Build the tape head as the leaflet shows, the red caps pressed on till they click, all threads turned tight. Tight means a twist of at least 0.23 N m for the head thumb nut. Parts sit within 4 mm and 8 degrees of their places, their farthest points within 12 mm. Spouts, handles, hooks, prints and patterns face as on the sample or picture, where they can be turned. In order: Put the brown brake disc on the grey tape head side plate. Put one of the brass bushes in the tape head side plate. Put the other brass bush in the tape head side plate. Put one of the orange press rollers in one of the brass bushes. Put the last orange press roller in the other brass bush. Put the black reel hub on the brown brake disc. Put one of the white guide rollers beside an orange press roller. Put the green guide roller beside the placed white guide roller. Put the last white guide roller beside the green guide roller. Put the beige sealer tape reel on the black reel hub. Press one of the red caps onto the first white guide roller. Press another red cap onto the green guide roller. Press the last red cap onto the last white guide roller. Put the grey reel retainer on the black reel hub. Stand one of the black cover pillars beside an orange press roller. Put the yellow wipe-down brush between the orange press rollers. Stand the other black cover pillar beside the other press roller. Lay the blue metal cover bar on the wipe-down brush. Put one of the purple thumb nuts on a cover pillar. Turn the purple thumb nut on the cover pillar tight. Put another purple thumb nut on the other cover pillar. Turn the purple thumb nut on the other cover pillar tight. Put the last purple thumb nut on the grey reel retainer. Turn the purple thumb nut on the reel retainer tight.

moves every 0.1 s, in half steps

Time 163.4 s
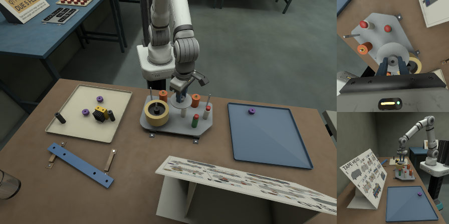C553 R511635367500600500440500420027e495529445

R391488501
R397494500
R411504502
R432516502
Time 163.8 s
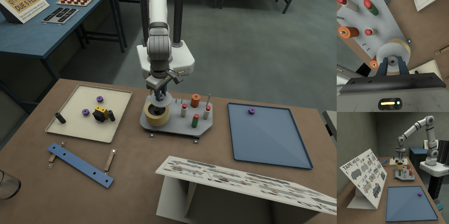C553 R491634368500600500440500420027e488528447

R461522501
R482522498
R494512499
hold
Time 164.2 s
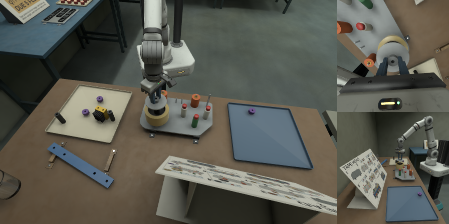C553 R487638368500600500440500420027e487529445

hold
R502500500
hold
R500500500
R500502500
R500506500
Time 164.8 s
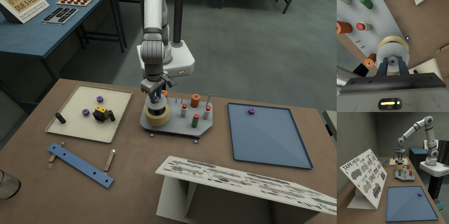C553 R487638368500600500440500420027e487529445

R500510500
R500510500
R500508500
R500508500
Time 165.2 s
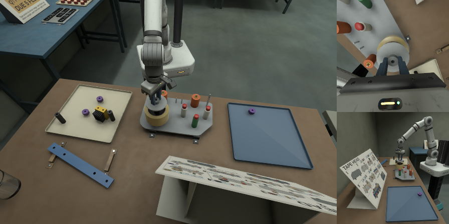C553 R487640368500600500440500420027e487529444

R500508500
R500508500
R500506500
hold
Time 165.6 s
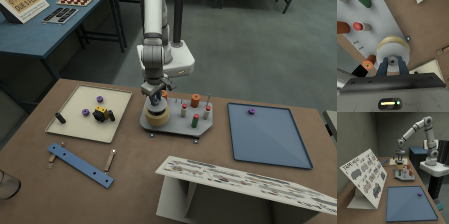C553 R487642368500600500440500420027e487530443

hold
hold
R500510502
R500522500
R500530500
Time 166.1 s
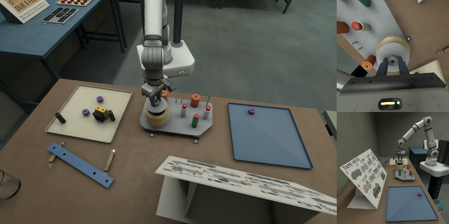C553 R487643368500600500440500420027e487530442

R500532500
R500528502
R500518500
R500508500
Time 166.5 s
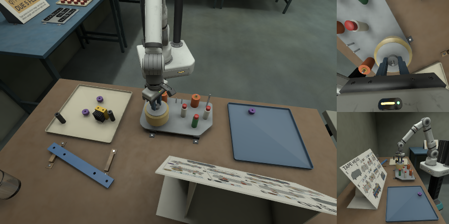C553 R487650368500600500440500420027e487532439

hold
hold
R500500500500500500510
hold
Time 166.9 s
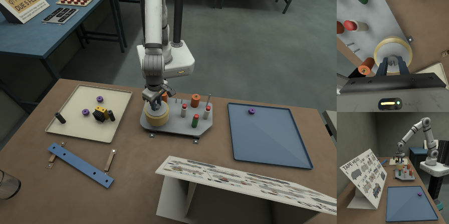C553 R487650368500600500440500420032e487532438

hold
hold
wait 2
R500486500
R498468501
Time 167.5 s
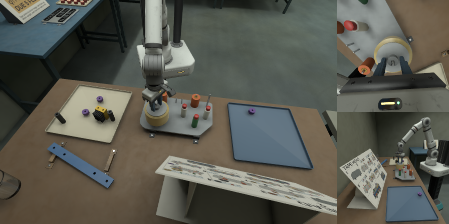C553 R487649368500600500440500420037e487532439

R487450501
R471442499500500500503
R440456500
R413480502
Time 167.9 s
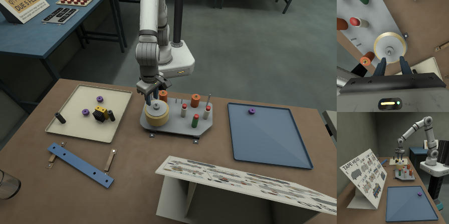C553 R481639368500600500440500420038e485529445

R399502503
R397516502
R399524503
R401526501
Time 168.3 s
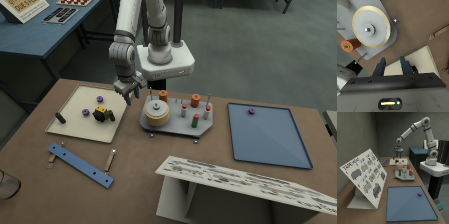C553 R462641369500600500440500420040e477530443

R401528501
R401530501
R409536503
R421540502
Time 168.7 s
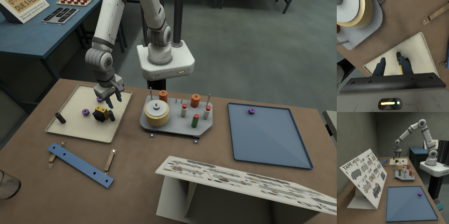C553 R439648369500600500440500420040e468534437

R444544503
R465542502
R484534500
R496524499
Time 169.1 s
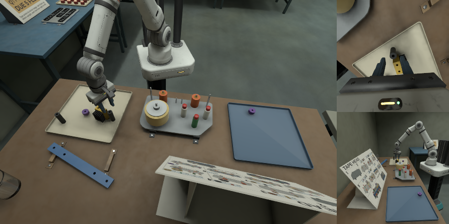C553 R430656369500600500440500420040e462538432

R500512500
hold
hold
hold
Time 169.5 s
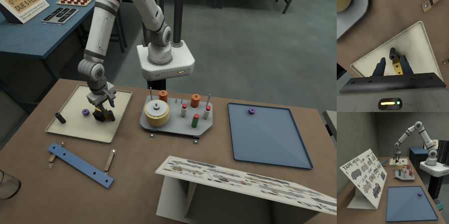C553 R430658369500600500440500420040e462539432

R502512500
R502524499
R500536498
R500538500
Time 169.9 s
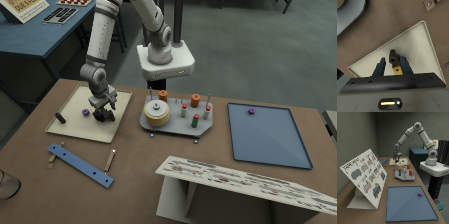C553 R430664369500600500440500420040e461541429

R500530502
R500520502
R500510500
hold
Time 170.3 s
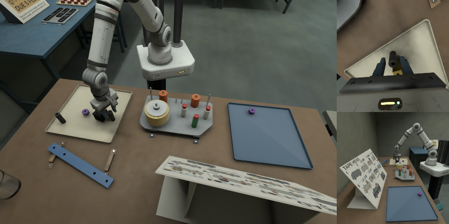C553 R430667369500600500440500420040e459543427

hold
R500500500500500500460
hold
hold
hold
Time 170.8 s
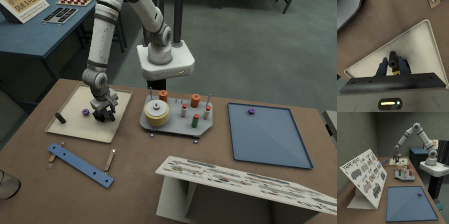C553 R430668369500600500440500420024e459543427

hold
hold
hold
hold
R503482503500502500500
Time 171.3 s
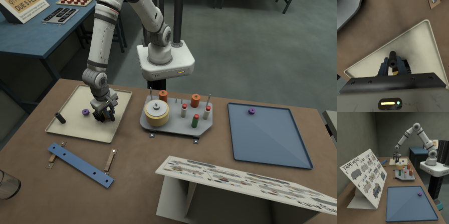C553 R430667369500600500440500420022e459543427

R509464506500504500500
R525444516500508500500
R543434527500514500500
R563430537500520500500
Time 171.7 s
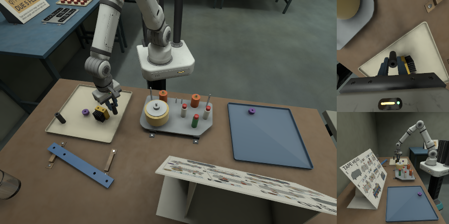C553 R437655373499600500434499425022e465536434

R576432545500522500500
R581438550500524498500
R584442553500526498500
R586446553500526498500
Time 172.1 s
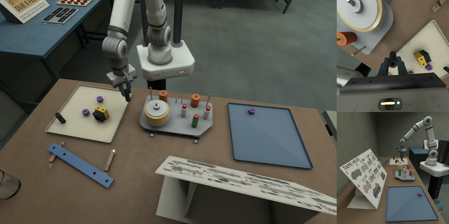C553 R454642384499600499422499438022e476528451

R587448551502526499500
R585452551502526499500
R581460548500526500500
R572476544500524500500
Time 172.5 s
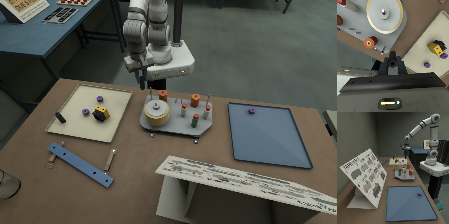C553 R472633394499600499411499454022e485523468

R557492536500518498500
R536508521502510499500
R519516508502506499500
hold
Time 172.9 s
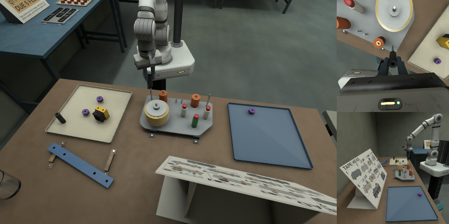C553 R479635398500600501408500461022e486523473

hold
R500500500
hold
R500500500
hold
R500502500
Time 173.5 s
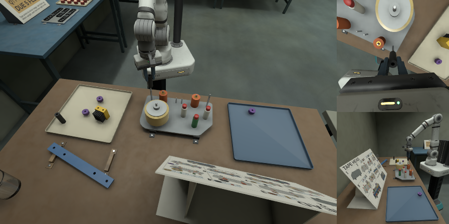C553 R479635398500600501408500461022e486523473

R500510500498500500500
R500516500
R500516500
R500522500
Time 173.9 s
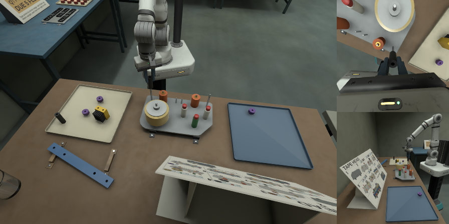C553 R479638398500600500408500461022e486523471

R500532500
R500544500
R498554500
R500556500
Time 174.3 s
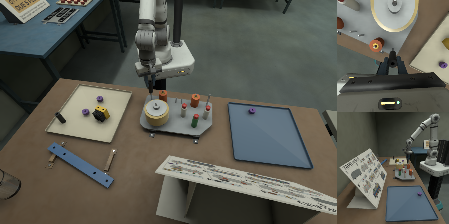C553 R478647398500600500408500461022e485524464

R500550500
R500544502
R500540502
R500534500
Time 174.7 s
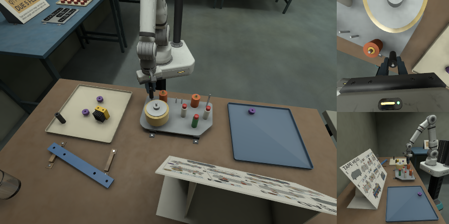C553 R478657398500600500408500461022e484526456

R500526500
R500518500
hold
hold
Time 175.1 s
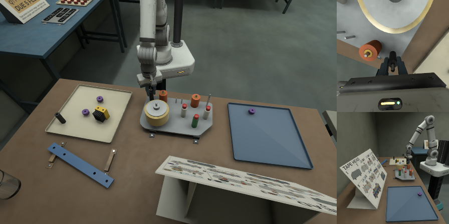C553 R478661398500600500408500461022e484527452

R500500500500500500510
hold
hold
hold
hold
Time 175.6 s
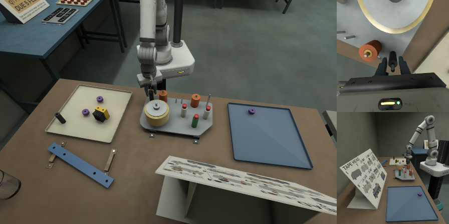C553 R478661398500600500408500461032e484527452

hold
R500482500
R500462500
R500438502
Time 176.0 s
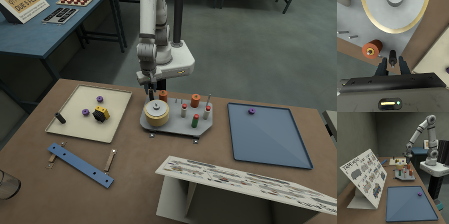C553 R478656398500600500408500461032e484526455

R496422499500502500500
R474420488500510500500
R447434479500520500539
R423464470500530500500
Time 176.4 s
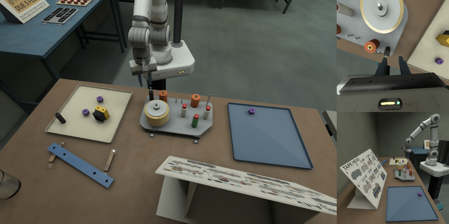C553 R473642396500600499405500468032e484524466

R412492465500534500500
R406512462502536500500
R406520462502536500500
R406524462500536502500
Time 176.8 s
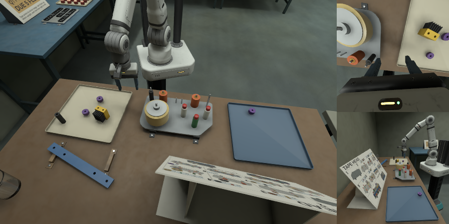C553 R452643388501600500400501496071e478526456

R406524463500536502500
R406526463500536502500
R408528462500536502500
R410532462500536502500
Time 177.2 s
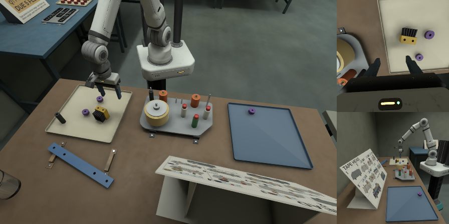C553 R432648380500600500403500523071e468531445

R416534466500534502500
R433538472498526500500
R451540480498518500500
R472534489500512502500
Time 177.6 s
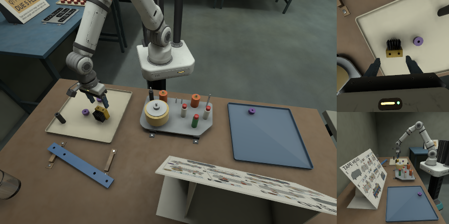C553 R419656374500600500408500540071e458538435

R487526495
hold
R500504500
hold
hold
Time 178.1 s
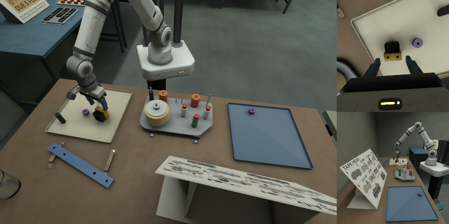C553 R418658374500600500409500541071e456540433

R500512500
R500524500
R500536500
R500538500
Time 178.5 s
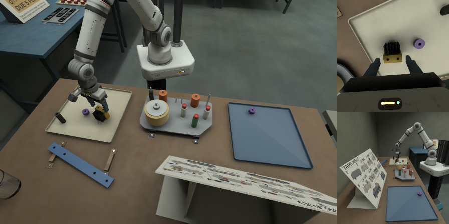C553 R418662374499600500409500541071e455542431

R502532500
R500520500
R500510500
hold
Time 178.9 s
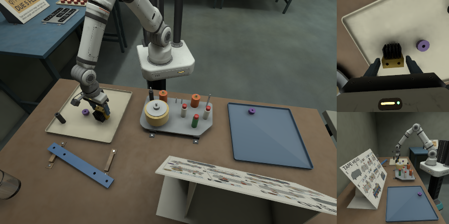C553 R418668374500600500409500541071e453544429

R500500500
R500500500500500500460
R500500500500500500460
R500498500500500500460
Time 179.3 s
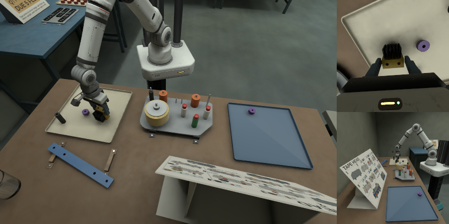C553 R418668374500600500409500541060e453544429

R500498500500500500460
R500500500500500500490
R500500500500500500490
R500500500500500500490
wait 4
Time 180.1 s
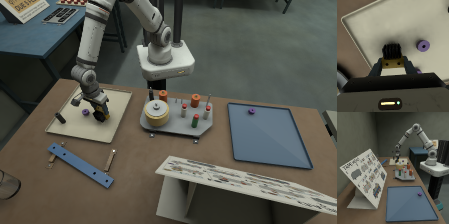C553 R418668374500600500409500541054e453544429

R500482502
R500460500
R500432500
R502412500
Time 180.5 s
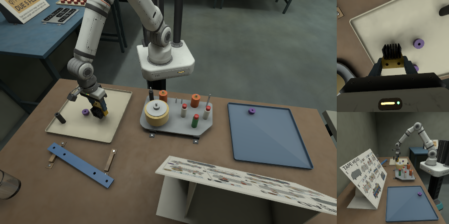C553 R418660374499600500409500541054e455541432

R512400503500490500500
R525402506500474500500
R549426510500450500500
R569454512500430498500
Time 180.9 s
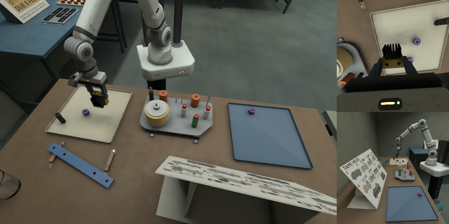C553 R425640376499600499401499515054e464533442

R577476514500422498500
R578486516500420500500
R578492516500420500500
R580494517500420500500
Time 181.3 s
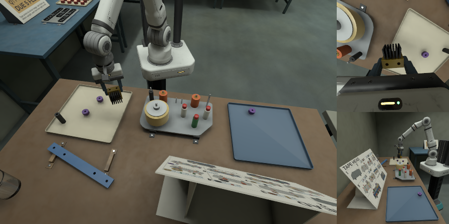C553 R440638378500600500407499465054e472529449

R580496517500420500500
R578498516500420500500
R578498516500420498500
R579498514500420498500
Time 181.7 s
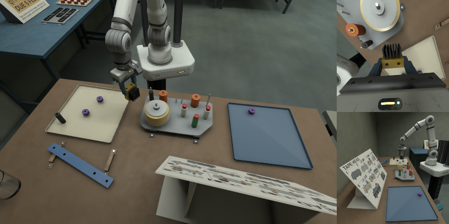C553 R459637382500600500449500414054e479526455

R579498514500420500500
R578496516500420500500
R580496517500420500500
R578496516500420498500
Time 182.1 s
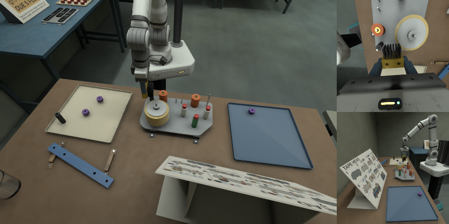C553 R474637385499600500498499400054e484525460

R578498516500420498500
R579498514500420498500
R580498517500420500500
R580500517500420500500
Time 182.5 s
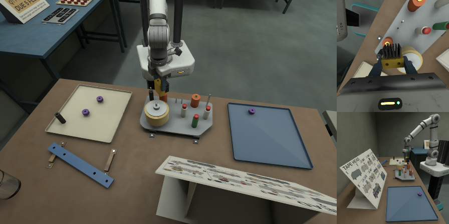C553 R493636389499600500560500420054e487524464

R578502516500420498500
R579506514500422498500
R579514514500422498500
R574524515500424500500
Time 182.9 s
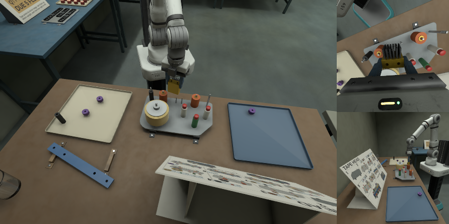C553 R509639392500600500594500467054e491524464

R553542512500446500500
R527552506500472498500
R508546500500490498500
R502532500
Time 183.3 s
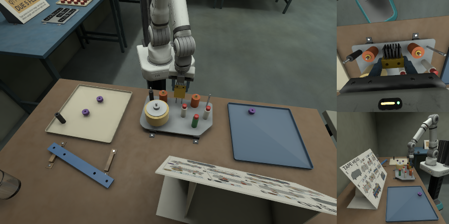C553 R515648393500600500599500486054e494526457

hold
R500504500
hold
hold
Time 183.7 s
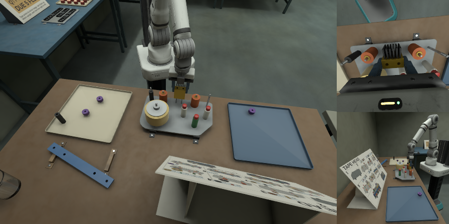C553 R515649393500600500599500486054e494526456

R500504500
R498510500
R498514500
R500514500
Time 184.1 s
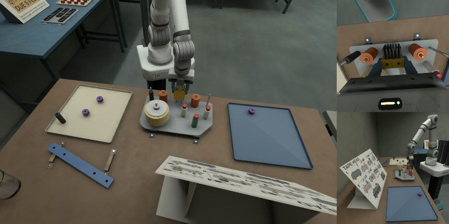C553 R515652393500600500599500486054e495526454

R500516502
R500522502
R500530500
R500536500
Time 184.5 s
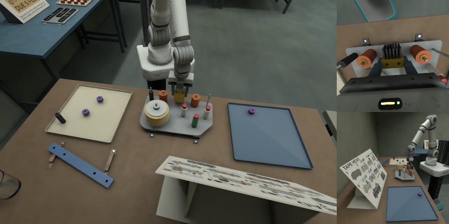C553 R515657393500600500599500486054e496528451

R500532500
R500522500
R500510500
hold
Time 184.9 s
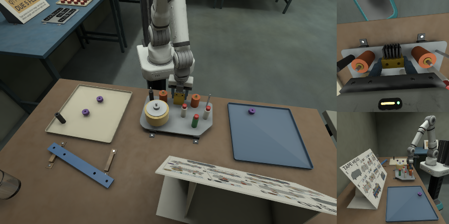C553 R515661393500600500599500486054e497529446

hold
R500500500500500500510
hold
hold
hold
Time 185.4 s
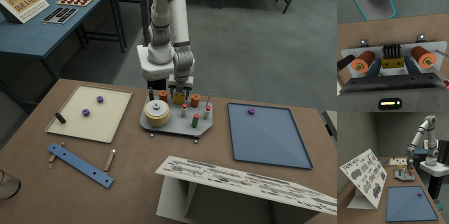C553 R515661393500600500599500486064e497529446

hold
hold
R500482500
R500464500
R496438501
